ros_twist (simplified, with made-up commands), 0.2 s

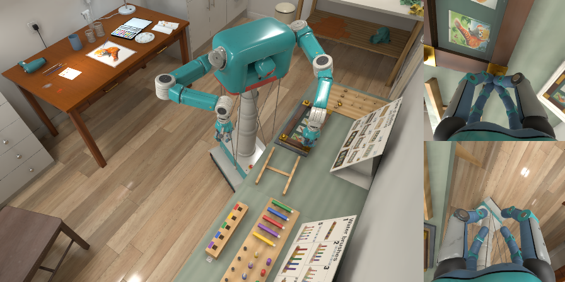R 365 -393 161, 0 -1 -100, -99 -13 1, 36, tips 0 -25 123, 24 0 123, 0 25 123, -25 0 123. L 551 6 68, 0 0 -100, 1 100 0, 1, tips 0 6 119, 10 0 121, 0 -8 120, -8 0 119. Base. Camera 1181 -839 1246, -58 27 -77, 47 88 -4

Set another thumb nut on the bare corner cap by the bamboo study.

right_twist: {linear: {x: 0.000, y: 0.000, z: 0.000}, angular: {x: 0.00, y: 0.00, z: 0.00}}
right_gripper: {position: 0.037}
right_thumb: {thumb_x: 0.000, thumb_y: 0.000, thumb_z: 0.000}
right_index: {index_x: 0.000, index_y: 0.000, index_z: 0.000}
right_middle: {middle_x: 0.000, middle_y: 0.000, middle_z: 0.000}
right_ring: {ring_x: 0.000, ring_y: 0.000, ring_z: 0.000}
left_twist: {linear: {x: 0.001, y: 0.000, z: 0.003}, angular: {x: 0.00, y: 0.00, z: 0.00}}
left_gripper: {position: 0.002}
left_thumb: {thumb_x: 0.000, thumb_y: 0.005, thumb_z: 0.003}
left_index: {index_x: 0.008, index_y: 0.000, index_z: 0.003}
left_middle: {middle_x: 0.000, middle_y: -0.010, middle_z: 0.005}
left_ring: {ring_x: -0.007, ring_y: 0.000, ring_z: 0.003}
cmd_vel: {linear: {x: 0.000, y: 0.000}, angular: {z: 0.00}}
